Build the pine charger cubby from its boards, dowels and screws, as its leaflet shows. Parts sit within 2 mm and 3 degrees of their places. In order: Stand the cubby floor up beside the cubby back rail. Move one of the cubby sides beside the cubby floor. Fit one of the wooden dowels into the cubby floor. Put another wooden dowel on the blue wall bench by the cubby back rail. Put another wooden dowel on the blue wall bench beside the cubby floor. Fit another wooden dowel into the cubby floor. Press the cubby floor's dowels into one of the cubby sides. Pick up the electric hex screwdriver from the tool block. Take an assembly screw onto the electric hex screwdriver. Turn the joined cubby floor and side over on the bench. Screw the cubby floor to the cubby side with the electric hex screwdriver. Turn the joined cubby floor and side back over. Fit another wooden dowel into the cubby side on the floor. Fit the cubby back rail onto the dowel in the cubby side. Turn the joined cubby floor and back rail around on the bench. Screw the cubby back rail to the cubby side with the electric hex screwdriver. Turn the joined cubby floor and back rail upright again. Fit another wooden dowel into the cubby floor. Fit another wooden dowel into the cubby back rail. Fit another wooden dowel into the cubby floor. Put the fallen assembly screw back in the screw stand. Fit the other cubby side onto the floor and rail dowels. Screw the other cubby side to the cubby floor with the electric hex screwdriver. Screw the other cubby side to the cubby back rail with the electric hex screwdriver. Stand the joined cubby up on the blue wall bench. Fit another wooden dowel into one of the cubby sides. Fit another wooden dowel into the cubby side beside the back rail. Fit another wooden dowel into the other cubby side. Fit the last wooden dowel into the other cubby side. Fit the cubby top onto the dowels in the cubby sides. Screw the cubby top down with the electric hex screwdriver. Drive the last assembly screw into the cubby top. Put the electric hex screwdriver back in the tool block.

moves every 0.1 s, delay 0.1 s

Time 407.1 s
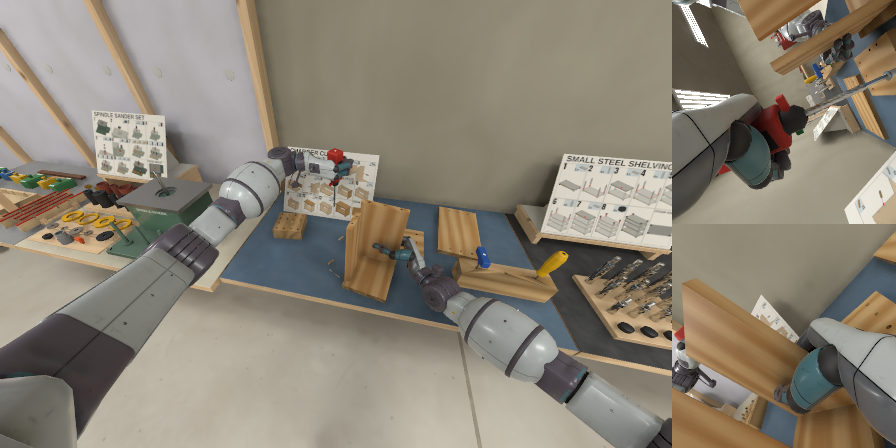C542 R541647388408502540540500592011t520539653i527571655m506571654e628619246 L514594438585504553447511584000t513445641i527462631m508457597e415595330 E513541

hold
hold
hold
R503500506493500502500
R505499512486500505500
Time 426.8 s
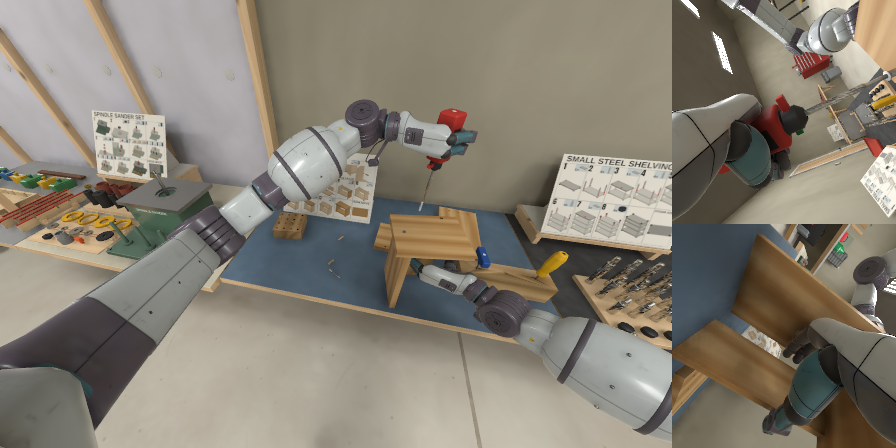C542 R573634369504501600400503504100t521498653i530618655m506618655e654593224 L577550381595505530470512595000t513445641i527462631m508457597e430587336 E513541

hold
hold
hold
hold
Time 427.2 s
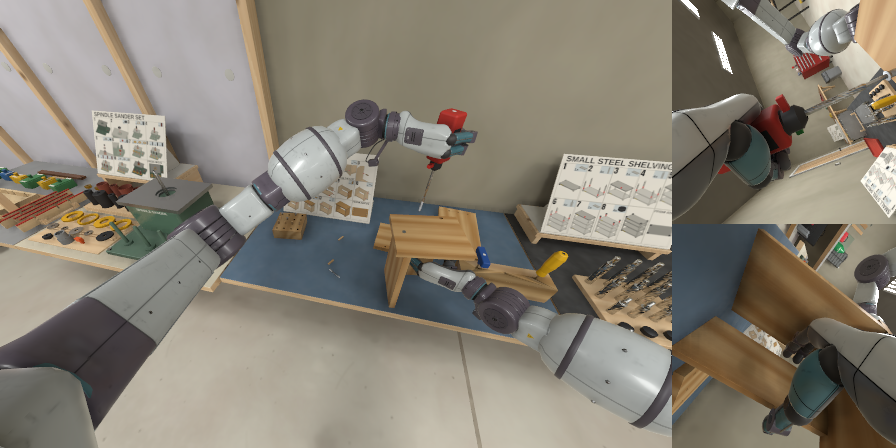C542 R573634371504501600400503504100t521498653i530618655m506618655e653592225 L577550381595505530470512595000t513445641i527462631m508457597e430587336 E513541

Rt500503500i500497500m500497500
Rt500506500i500494500m500493500
Rt500509500i500491500m500490500
Rt500511500i500489500m500489500
Rt500511500i500489500m500489500
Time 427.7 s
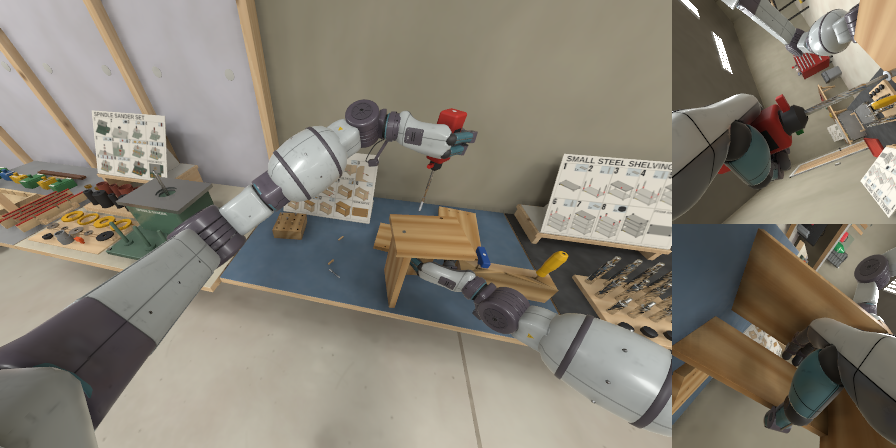C542 R573634371504501600400503504085t522505653i530611655m506610655e653592225 L577550381595505530470511595000t513445641i527462631m508457597e430587336 E513541

Rt500498500i500489500m500489500
Rt500499500i499500500m500498500
Rt501515500i499492500m500497499
Rt502535497i499484498m500494498
